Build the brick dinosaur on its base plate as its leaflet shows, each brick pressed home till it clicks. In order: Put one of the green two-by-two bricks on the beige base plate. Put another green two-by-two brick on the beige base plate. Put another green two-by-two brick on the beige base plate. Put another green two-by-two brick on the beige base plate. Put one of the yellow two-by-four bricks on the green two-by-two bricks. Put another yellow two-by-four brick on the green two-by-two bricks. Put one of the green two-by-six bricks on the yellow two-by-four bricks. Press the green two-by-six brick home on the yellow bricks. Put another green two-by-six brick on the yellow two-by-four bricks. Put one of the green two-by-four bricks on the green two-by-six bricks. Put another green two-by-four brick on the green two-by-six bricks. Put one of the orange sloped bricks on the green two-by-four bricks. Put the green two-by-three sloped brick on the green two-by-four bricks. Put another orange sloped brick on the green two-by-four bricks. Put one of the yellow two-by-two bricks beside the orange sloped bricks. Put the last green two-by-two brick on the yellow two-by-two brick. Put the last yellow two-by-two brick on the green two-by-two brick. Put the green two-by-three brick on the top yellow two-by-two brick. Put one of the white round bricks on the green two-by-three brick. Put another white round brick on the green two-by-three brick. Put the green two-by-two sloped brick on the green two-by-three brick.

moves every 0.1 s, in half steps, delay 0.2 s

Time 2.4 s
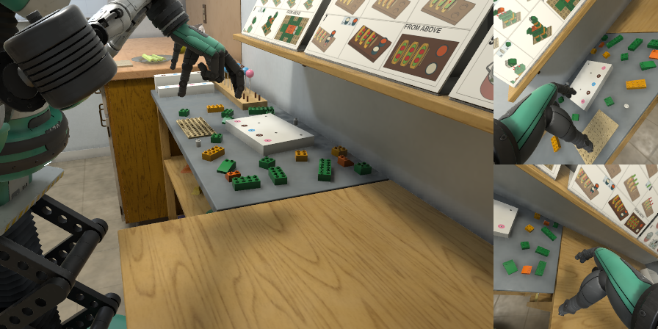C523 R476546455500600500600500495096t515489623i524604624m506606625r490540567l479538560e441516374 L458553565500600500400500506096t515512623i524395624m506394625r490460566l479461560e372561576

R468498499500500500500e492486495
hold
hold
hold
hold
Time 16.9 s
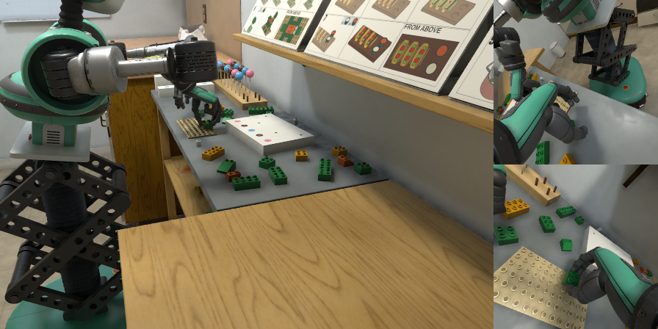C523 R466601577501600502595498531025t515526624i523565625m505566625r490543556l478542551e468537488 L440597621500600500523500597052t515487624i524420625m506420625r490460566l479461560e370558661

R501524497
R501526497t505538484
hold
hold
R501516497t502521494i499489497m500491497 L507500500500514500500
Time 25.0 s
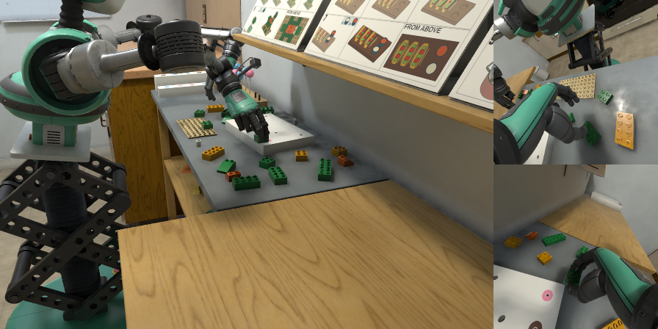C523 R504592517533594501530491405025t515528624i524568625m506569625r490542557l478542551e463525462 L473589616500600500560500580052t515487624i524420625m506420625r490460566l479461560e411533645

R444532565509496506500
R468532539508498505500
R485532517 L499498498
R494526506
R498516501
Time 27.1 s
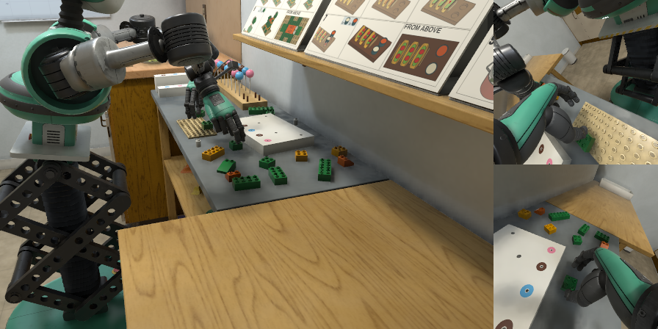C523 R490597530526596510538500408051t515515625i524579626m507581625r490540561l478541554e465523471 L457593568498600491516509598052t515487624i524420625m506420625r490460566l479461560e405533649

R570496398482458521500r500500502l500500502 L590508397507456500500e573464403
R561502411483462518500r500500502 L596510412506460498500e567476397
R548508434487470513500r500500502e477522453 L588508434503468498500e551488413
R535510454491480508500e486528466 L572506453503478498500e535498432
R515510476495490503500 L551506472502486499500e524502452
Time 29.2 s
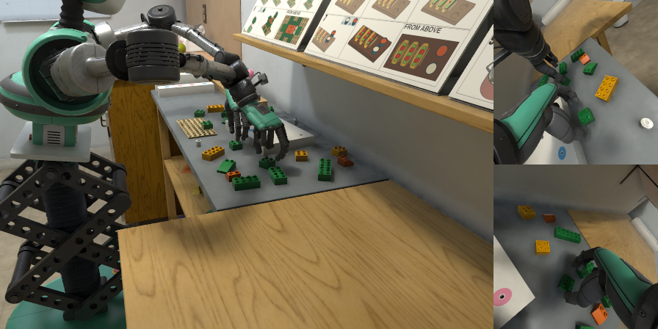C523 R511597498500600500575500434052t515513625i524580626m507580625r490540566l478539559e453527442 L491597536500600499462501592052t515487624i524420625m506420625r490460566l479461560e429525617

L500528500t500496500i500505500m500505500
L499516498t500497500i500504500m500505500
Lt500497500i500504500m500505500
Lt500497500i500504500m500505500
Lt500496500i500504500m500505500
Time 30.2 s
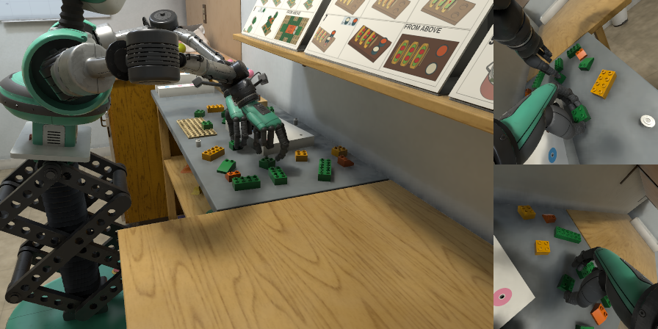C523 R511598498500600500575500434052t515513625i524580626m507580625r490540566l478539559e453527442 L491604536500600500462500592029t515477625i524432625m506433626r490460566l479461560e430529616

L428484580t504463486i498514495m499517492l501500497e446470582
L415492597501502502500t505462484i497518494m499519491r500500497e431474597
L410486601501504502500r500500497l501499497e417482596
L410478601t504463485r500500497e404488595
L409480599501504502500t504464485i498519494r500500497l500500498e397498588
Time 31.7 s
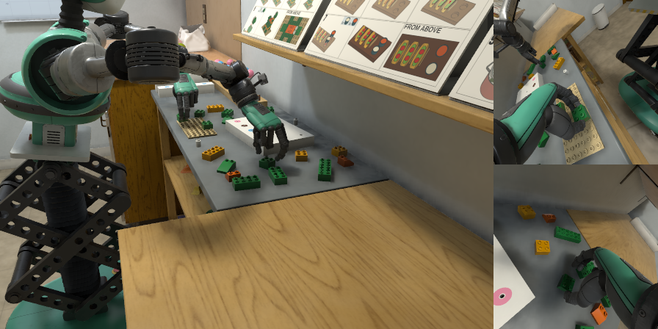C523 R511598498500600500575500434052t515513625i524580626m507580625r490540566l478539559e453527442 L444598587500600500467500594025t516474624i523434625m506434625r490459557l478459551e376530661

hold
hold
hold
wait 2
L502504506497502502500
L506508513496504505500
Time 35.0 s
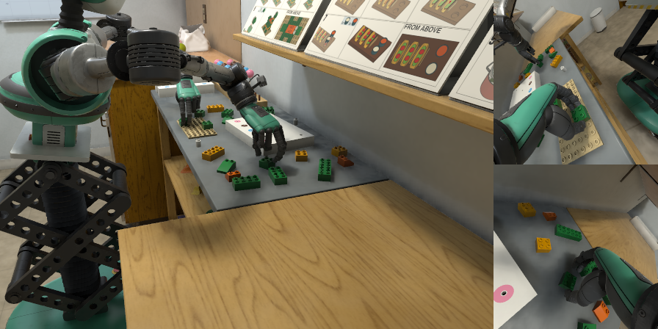C523 R510600498500600500575500433044t515517625i524576626m507576625r490540566l478539559e454528443 L445603588498600498469502595027t515476624i523433625m506434625r490457556l478458551e378532661

R498508501t500504500i500494500m500495500 L498472501t500505500i500494500m500495500r500501501l500501501e496484500
Rt500505500i500494500m500495500 L502446506500502500500t500506500i501492500m500493500r500501502
R499500498t500505500i500494500m500495500 L511446536500518500500t500504500i501495500r500502506l500501504
R498498501t500500499i500499500m500495500 L523466569502536499500t500501500r500501504l501501504
R492486510500502500500t501509498i499496499m500497499 L532492594502548499500r500501507l501501506
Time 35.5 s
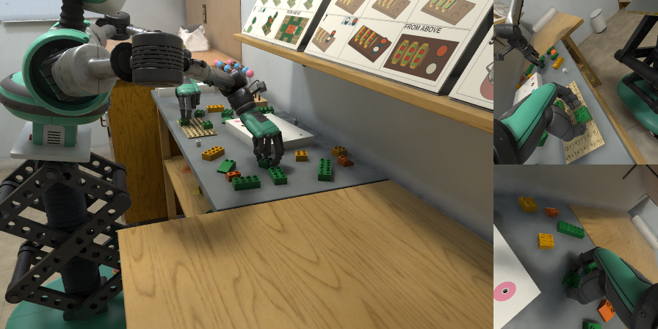C523 R510603499500600499574500433030t515523625i524567626m506568625r490540566l478539559e455529443 L445598589498600498469502595038t515481624i523427625m506428625r490458557l478459551e376530661

R482472524500506500500t502524493i498489496m499491496r500500498l501500498 L534508602502552499500r500501505
R458474553500510500500t504537486i497482494m499485493r500500497 L532514598502550499500l500501504e541502490
R435486580500516500500t504539484i497480493m499483492l501500497 L529514586501544497500l500500502
R420496597500518500500m499482492r500500497 L522516564501534497500r500500501
R417498601501520502500r500500497l501500498e538486592 L515520545500524500500
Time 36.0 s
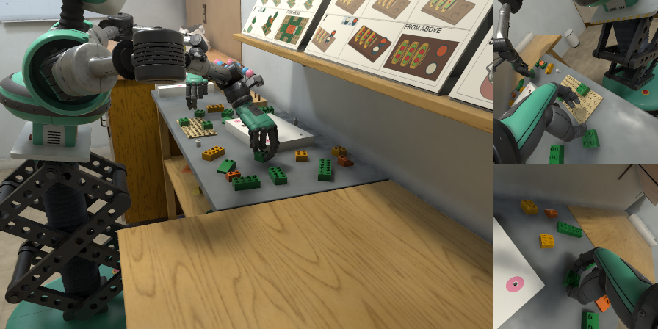C523 R506599504500600500572500430026t515525624i524565625m506566625r490540564l479539558e456527446 L452595610499600499506501600042t515482624i524425625m506425625r490460565l479461558e381532660

R417498604501520502500i498479492l500500498 L508514523
R417496604500520500500r500500497l500500498e527484616
R416498602500518500500e515474623
R417496601501518502500r500501497l500501498e501464628
R417496601501520502500e489462626
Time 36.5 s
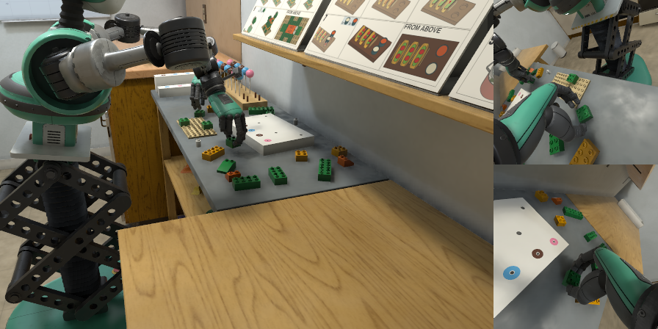C523 R488598526500600500560500420025t515526624i524566626m506566625r491540560l479539555e465524470 L455598620500600499524501597042t515482624i524425625m506425625r490460566l478461559e387533659

R417496601501520502500e481476626
R416496602501520502500r499501499l500501498e478494617
R416500599501520502500e477518608
R429496589503516501500e483538587
R442496573503514501500r500501499l500501499e488552567
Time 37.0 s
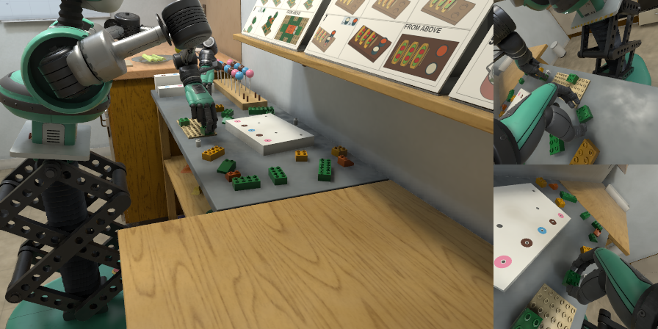C523 R465597554500600499545499411025t515525624i525565625m506566625r490541557l479540552e462517502 L455598620500600500524500597042t515482624i524425625m506425625r490460566l478461559e387532659

R459504550501510502500e497560543
R473510532e498552527
R487514513502502499500e502538511
R496514505e504528502
hold
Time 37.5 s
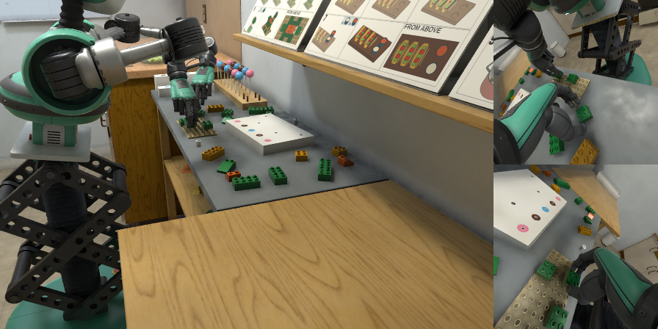C523 R451598571499600499535499406025t515525624i525565625m506566625r490542556l478542550e459529518 L455598620500600500524500597042t515482624i524425625m506425625r490460566l478461559e387533659

hold
hold
hold
hold
hold
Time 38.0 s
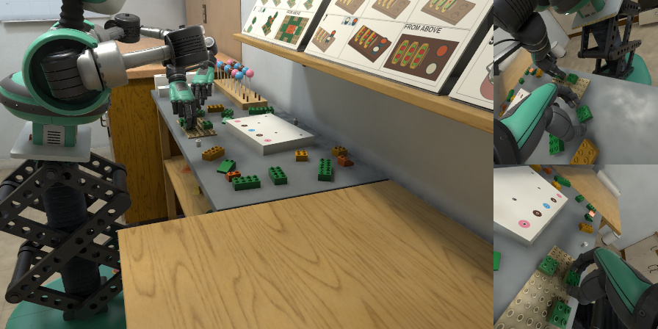C523 R451600572500600500534500406025t515525624i525565625m506566625r490542556l478542550e460533518 L455598620500600500524500597042t515482624i524425625m506425625r490460566l478461559e387533659

hold
R498500501497508502500e499514506 Lt500505500i500495500m500495500
R497500502495516503500
R496502500
R497502499
R498504497
R498504497
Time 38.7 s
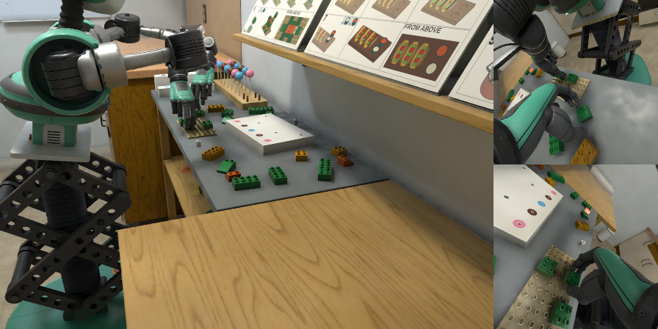C523 R450600572499600498528498404025t515525624i525565625m506566625r490542556l478542550e460535519 L455599620500600500524500597051t515486624i524420625m506420625r490460566l478461559e387533659

R498504497
R498504497
R498506497
R500506496
R501506497
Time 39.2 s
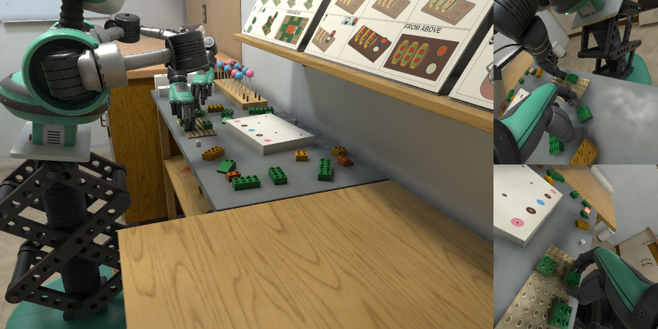C523 R450601571499600498528498404025t515525624i525565625m506566625r490542556l478542550e460535519 L455598620500600500524500597052t515487624i524420625m506420625r490460566l478461559e387533659

R502508499
R503510501
R501512502
R500516500
R500520500e501520502
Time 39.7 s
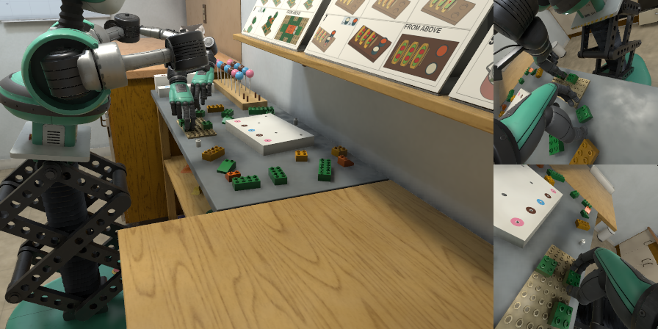C523 R450601571499600498528498404025t515525624i525565625m506566625r490542556l478542550e460535519 L455598620500600500524500597052t515487624i524420625m506420625r490460566l478461559e387533659

R500522500e501524502
R500524500e501522502
R500524500
hold
hold
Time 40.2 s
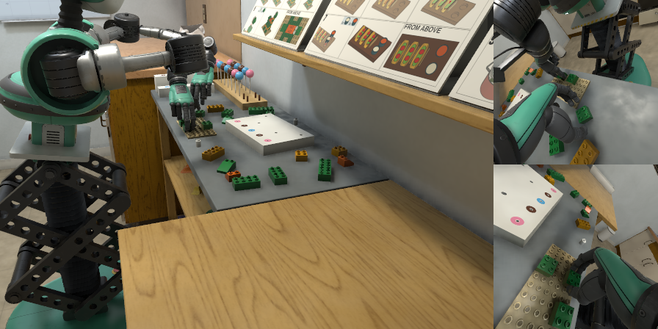C523 R450602571499600498528498404025t514525624i525565625m506566625r490542556l478542550e460538519 L455598620500600500524500597052t515487624i524420625m506420625r490460566l478461559e387532659

hold
hold
L504500502
L505500504
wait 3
L502500496500502500500t500494500i500505500m500505500
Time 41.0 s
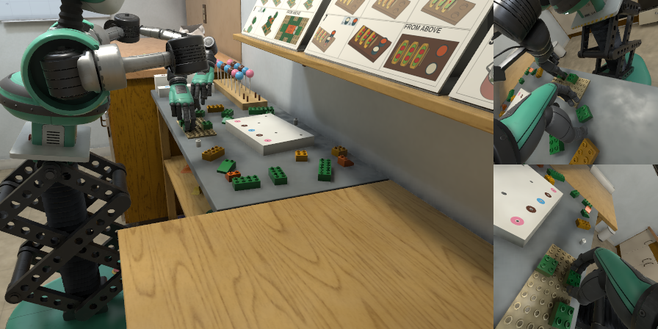C523 R450602571499600498528498404025t514525624i525564625m506566624r490542556l478542550e460538519 L455598621500600500524500597052t515487624i524420625m506420625r490460566l478461559e387533659

L502500492
L500500493500502500500t500495500i500505500
Lt500491499i499504500m500504499r500500499
Lt500499500i500501500m500501500r499500500
L504502502t500494499i500503499m500504499r500500499
Lt500504500i500499500m500499500r500500501
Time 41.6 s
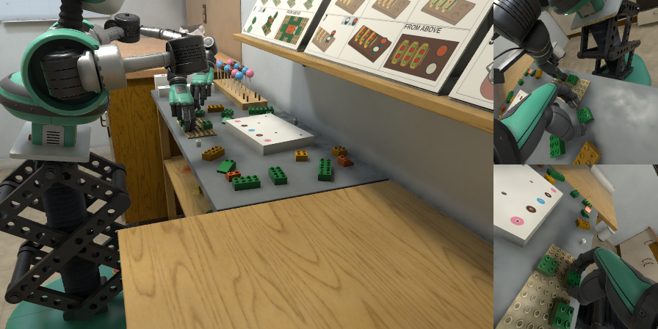C523 R450602571499600498528498404025t514525624i525564625m506565624r490542556l478542550e460538519 L455598619500600500525500597041t515481624i524425625m506425625r490460566l478461559e387533659

L503510501
L503518501t500504501m500498501
L503524501
L503524501
L501520502
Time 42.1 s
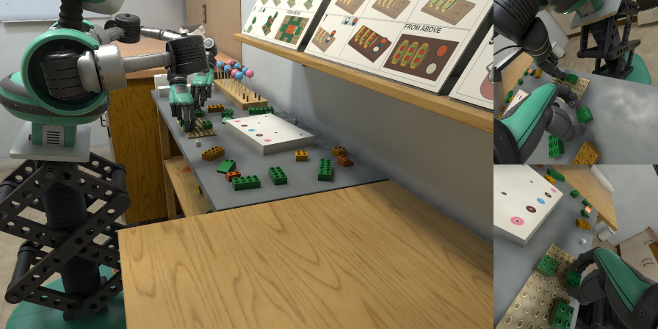C523 R450602571499600498528498404025t514525624i525564625m506565624r490542556l478542550e460538519 L455600619500600500525500597040t515481624i523426625m506426625r490460566l478461559e387533659

L501514502
hold
hold
hold
R500516500t502521494i498490497m500491497 Lt500494500i500504500m500505500
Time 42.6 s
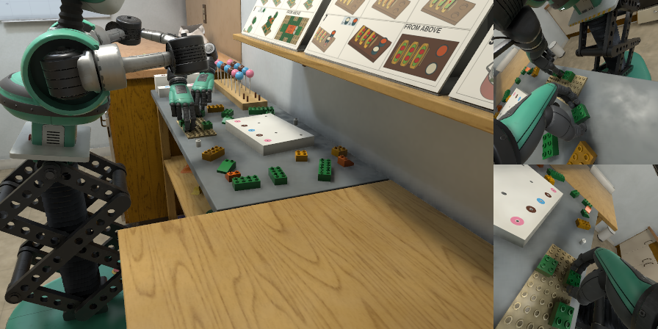C523 R450602571499600498528498404025t514525624i525564625m506566624r490542556l478542550e460538519 L455604619500600500525500597040t515481625i523426625m506425625r490460566l478461559e388535659

R500508500t500501500i500499500m500499500
R500504500t500499500i500501500m500501500e498494504 Lt500494500i500504500m500505500
R500500500t500499500i500502500m500501500e498490504 Lt500495500i500504500m500505500
Rt500499500i500502500m500502500 Lt500495500i500504500m500505500
R500494500t500498500i500502500m500502500 L499496498t500501500i500502500m500501500e503492498
R501468497500502500500t501493500i500508500m500509500r500500503l500499503e496470498 L500470493500496500500t501485496i499506499m500506497r500500498l500500499e494482502
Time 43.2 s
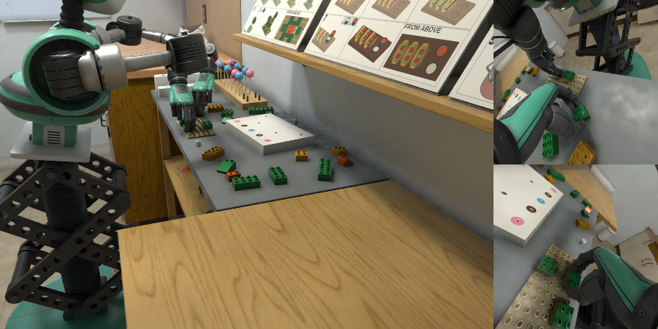C523 R450602571499600498528498404029t514523624i525566625m506567625r490542556l478542550e460537519 L456604619500600500525500597030t515475625i523429625m506430626r490460566l478461559e388535659

R506444487500508500500t501495500m500508500r500499504e499446487 L503444482502488499500t503470489i499512496m500513494r500500497l501500497e489480502
R525454446500526500500t501497500i499506500m500505500r500498508l501498506e510434453 L503452457502472499500t504460482i498518494m499518492e486484504
R544482403500546500500t500501500l500499503e521432418 L507480434500456500500t504462483m499518492r500500497e487488501
R557502378500558500500l501498503e527454390 L510502420498446501500i498519494m499519492r500500497l501500498
R560508371500562500500r500500502l501499503e521464384 L512508419500446500500l501500498
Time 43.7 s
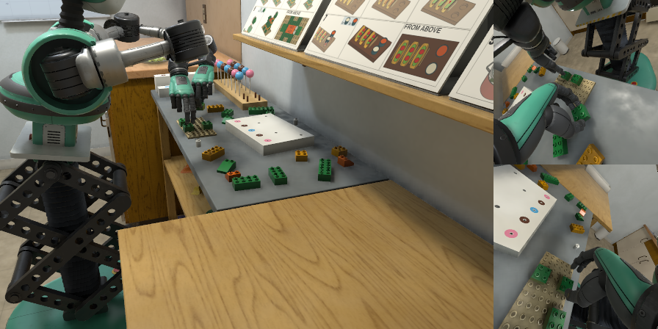C523 R452594567499600498521498402043t515517624i524575625m506576625r490541560l478541554e461527515 L456596616501600501516499599025t516472624i524431625m506432625r490460564l479461557e386531659

R559510369500562500500r500500502e513470380 L508508431500454500500r500500497l500500498
R555508372499562498500e506484377 L503508446499464498500r500500497l500500498
R552506378499558498500l500500501e499498380 L503510465499474498500e498492501
R547508389500554500500l500500501e496508393 L502516477499484498500r500499497l500499498e506502501
R539512413500542500500 L502518489500492500500e503506501
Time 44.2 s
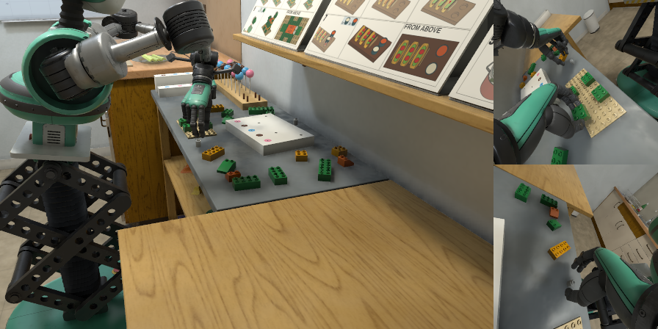C523 R466595536499600500469500405042t515518624i524575625m506576625r490540566l479539559e465518486 L459597598500600500475499597025t515472624i524432625m506432625r490460560l479461554e385528659

R529510441499528498500 L502512496
R512510471497514499500 Lr500499499l500499499
L498504501
R500500500
Lr499499499l500499499
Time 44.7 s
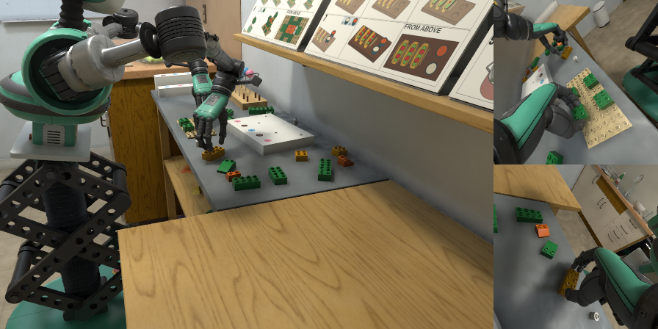C523 R475597516499600500440500420042t515518624i524575625m506576625r490540566l479539559e463520467 L459600594500600500468500595025t515472624i524432625m506432625r490459557l479459552e386528659

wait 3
L500500500
hold
R501500502 L499500498
hold
R500500500
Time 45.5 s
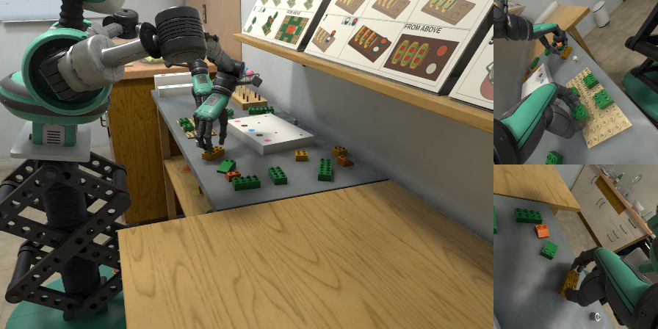C523 R475597516499600500440499420042t515518624i524575625m506576625r490540566l479539559e463520467 L459601595500600500468500595025t515472624i524432625m506432625r490458556l478458551e386529659

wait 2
Rt500494500i500506500m500506500 L501500502496502500500
R500500500t500488500i500512500m500512500 L503502501494504502500
Rt500483500i500516500m500516500 L504504500
Rt500484500i500516500m500515500 L504504500
Ri500510500 L503504498
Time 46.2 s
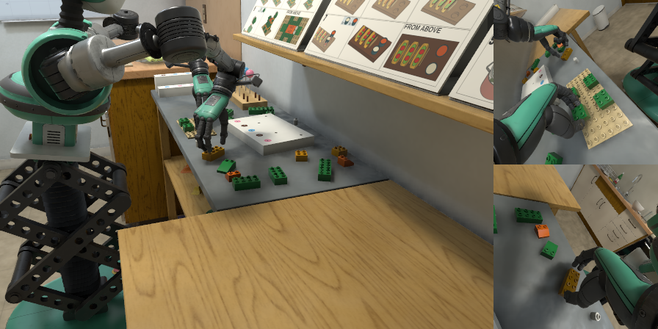C523 R475598517499600500440500420058t515511624i524583625m506584625r490540566l479539559e463520467 L459601594500600498469502595025t515472624i524432625m506432625r490458556l478458551e386530659

L502504499
L502506499
L502506499
L499506498
L497506499
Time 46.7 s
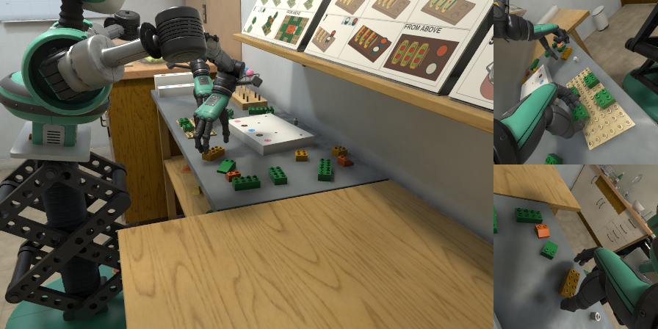C523 R475598517500600500440500420084t515497624i524596625m506596625r490540566l479539559e463520467 L460602594499600498469502595025t516472624i524432625m506432625r490458556l478458551e387530658

L497508499
L497512499
L497516499
L500522500
L500522500
L498522501
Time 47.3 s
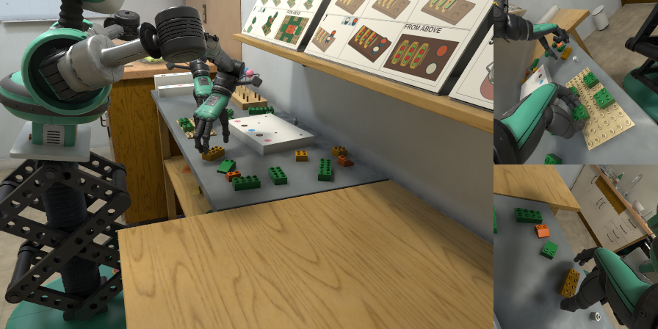C523 R475598517500600500440500420084t515497624i524596625m506596625r490540566l479539559e463520468 L460603594500600498469502595025t515472624i524432625m506432625r490458556l478458551e387530658

L498524501
hold
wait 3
R506500501
hold
hold
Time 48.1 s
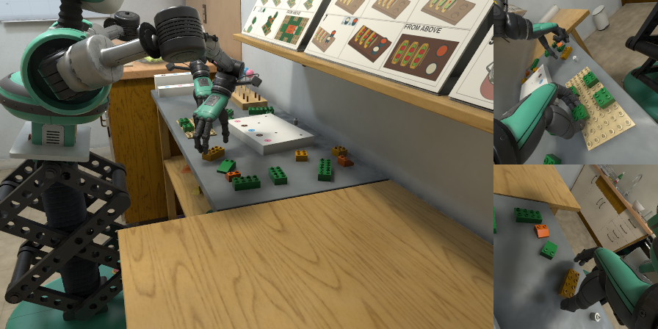C523 R474598516500600500440500420084t515497624i524596625m506596625r490540566l479539559e463520468 L460603594500600498469502595025t515473624i524432625m506433625r490458556l478458551e387531658

hold
R495500508
R491500513500498500500
R493500512
hold
R501502502
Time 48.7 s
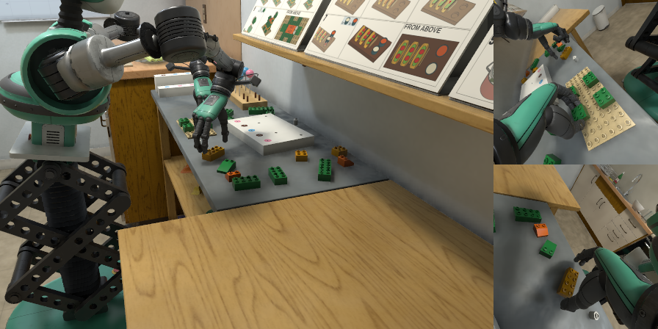C523 R474598518500600500440500420084t515497624i524596625m506596625r490540566l479539559e464520468 L460603594500600498469502595025t515473624i524432625m506433624r490458556l478458551e387531658

hold
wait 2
R503512501t500506500i500495500m500494500 L498514501t502480494i499509498m500510497
R503524501 L498508501t500501500i500501500m500501500
R503528501t500506500i500495500 L498504501i500499500m500499500
R501522502t500505500i500495500m500495500 L498500501t500501500i500498500m500499500
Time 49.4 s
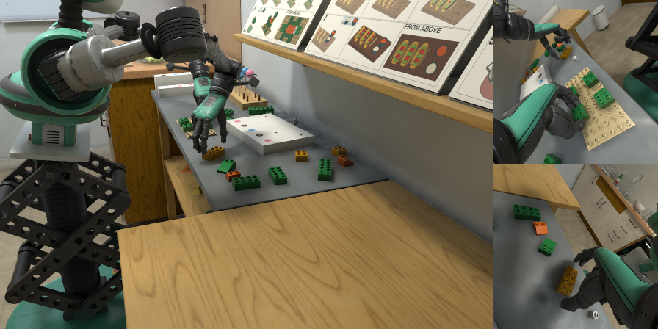C523 R473599518500600500441500419078t515500624i524594625m506593625r490540566l479539559e464520469 L460603594500600498469502595026t515473624i524432625m506432625r490458556l478458551e387531658

R498512501t500505500i500495500m500495500 Lt500501500i500498500m500498500
Rt500505500i500495500m500495500 L498494501t500502500i500498500m500498500
Rt500505500i500495500m500495500 L498470501t500508500i500493500m500493500r500500503l500502503
Rt500505500i500495500m500495500 L501448509t500507500r500501504l500501503e487478501
Rt500499500i500495500m501500500 L513452549502504499500t500505500i500496500m500496500r500502508l501502506
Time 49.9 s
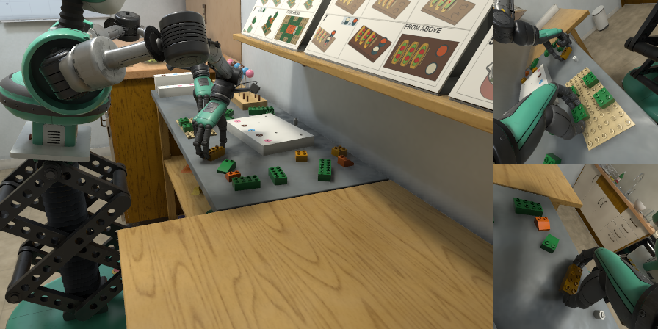C523 R473603518500600500441500419063t515508624i524586625m506585625r490540566l479539559e465523470 L460602594499600498469502595032t515476624i524428625m506429625r490458556l478458551e387531658

R500498500t500508500i500497500m500497500 L523472592502506499500t500501500i500501500l501501503
R499484510498504501500t501525497i499490499m500490498r500500497l500501498 L529494619500508500500m500501500
R495468525495508503500t503540492i499484498m499483496l501500497 L532506624501510502500r500500502l500500502e501514502
R486466559488518510500t504541490i498481497m499481495r500500497l501500497 L531512618503510501500r500500502e517510496
R477472593480528517500t504541489i498478497m499478495r500500497l501500497 L528512606503508501500e520508494
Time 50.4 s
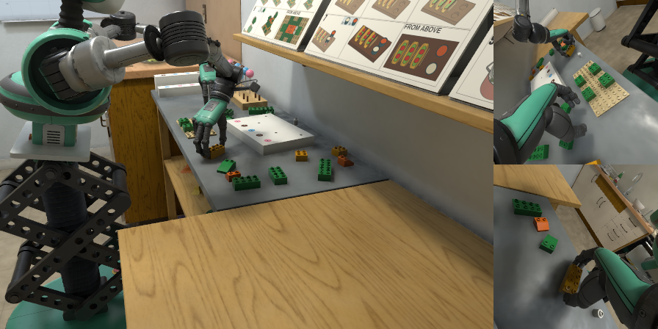C523 R473601519499600499439499421059t515510624i524584625m506584625r490540565l479539558e464522470 L464594613500600498474502596042t515482624i524425625m506424625r490460564l478460556e383531660

R473478617476534522500r500500497 L521516581502506499500l500500501e520506494
R472482623479536523500r500500497l500500498 L514520555l501500501e518508495
R470486619484536520500t503541489r500500497l500500498 L507514526
R469484618490536514500 L503504508
R468486616495536508500r500501497l500501498 Ll500501501
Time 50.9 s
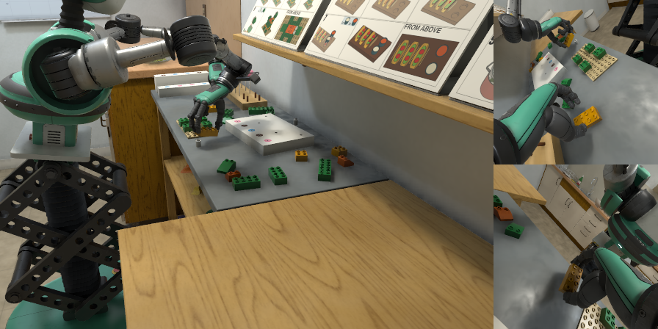C523 R467594544480597485423475441057t515511624i523583625m506583625r490540560l479539554e466526495 L469598635500600499479501598042t515482624i524425625m506425625r490460566l478460559e387533659

R468488613502536499500
R471500592509530485500
R476512563514520470500m500479495r499501499l500501499e498486501
R485514531516510466500
R494512509515504471500
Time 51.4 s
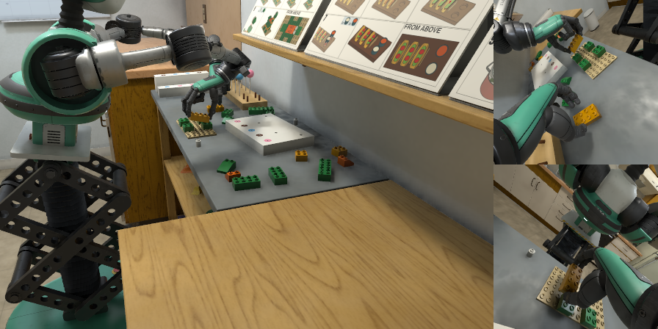C523 R460592571478597491410476465057t515511624i523583625m506583625r490541557l479540552e462533515 L470599635500600500479500598042t515482624i524425625m506425625r490460566l478461560e387533659

R499506498510502479500t502541489r500502499l500501499
R499506498506502487500
R497504499503500491500
R499502498503500493500
hold
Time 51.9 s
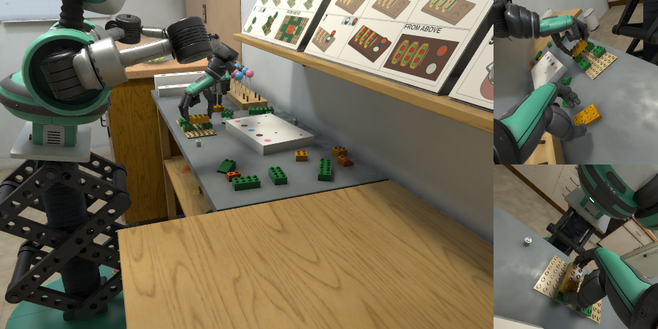C523 R459595574498600499406498467057t514511624i523583625m506583625r490543556l478542551e463528510 L470599635500600500479500598042t515482624i524425625m506425625r490460566l478461560e387533659

hold
hold
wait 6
R497500499
hold
R497498499
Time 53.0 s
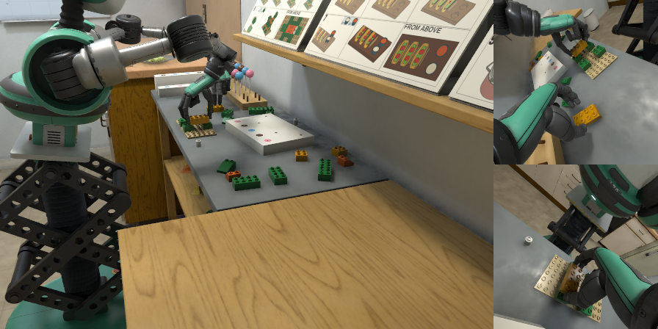C523 R459595574500600500406500467057t514511624i523583625m506583625r490543556l478542551e463527509 L470599635500600500479500598042t515482624i524425625m506425625r490460566l478461560e387534659

hold
hold
R498498501 Lt500503500i500496500m500496500
R495496503 Lt500505500i500495500m500495500
Lt500504500
R497500502
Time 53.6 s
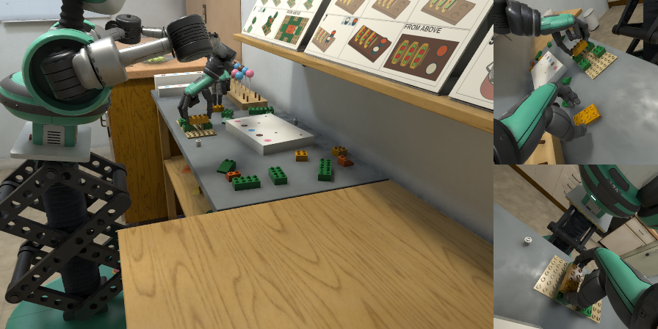C523 R458595574500600500406500467057t514511624i523583625m506583625r490543556l478542551e463526509 L470599635500600500479500598043t515482624i524424625m506424625r490460566l478461560e387534659

R498502501
R497504502
R496506500
R496506500
R496504500
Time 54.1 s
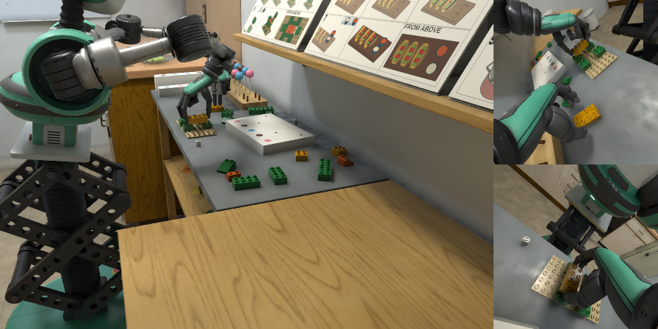C523 R457595574500600500406500467057t514511624i523583625m506583625r490543556l478542551e463526509 L470599635500600500479500598051t515486624i524420625m507420625r490460566l478461560e387534659

R497504499
hold
R501504497
R503506498
R503510498
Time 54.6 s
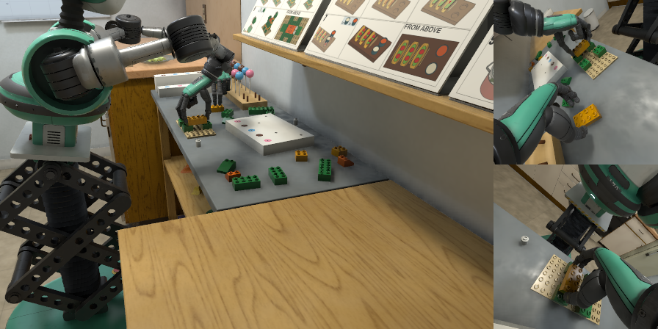C523 R457596575500600500406500467057t514511624i523583625m506583625r490543556l478542551e463527509 L470599635500600500479500598051t515486624i524420625m507420625r490460566l478461560e387534659

R502514499
R502520499
R502522499
R502520499
R502522499499500498500
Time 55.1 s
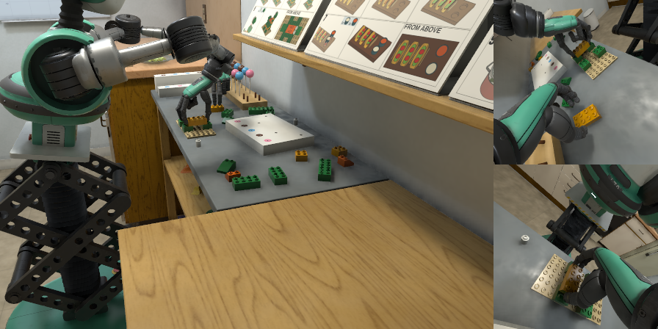C523 R457597575500600500406500467057t514511624i523583625m506583625r490543556l478542551e463528509 L469599635500600500479500598051t515486624i524420625m507420625r490460566l478461560e387534659

hold
R502520499
hold
hold
hold
hold
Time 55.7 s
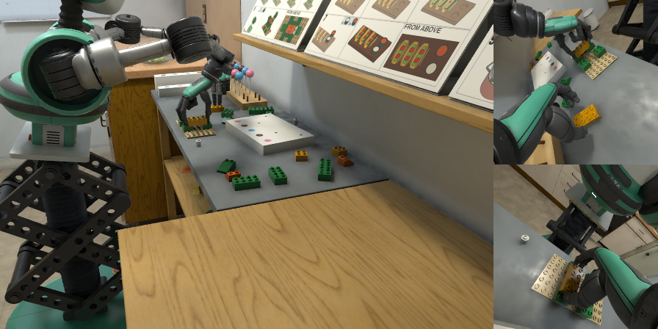C523 R457597575500600500406500467057t514511624i523583625m506583625r490543556l478542551e463528510 L469598635500600500479500598051t515486624i524420625m507420625r490460566l478461560e387534659

L504500502
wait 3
R502514499t502522497i499489499m500489498 L499508503t500494500i500505500m500505500
R502508499t500501500i500499500m500499500 L497514507498498501500
R502504499t500499500i500501500m500501500 L497522507m500505500
R502500499t500499500i500502500m500501500 L499524506t500496500i499505500m500505500
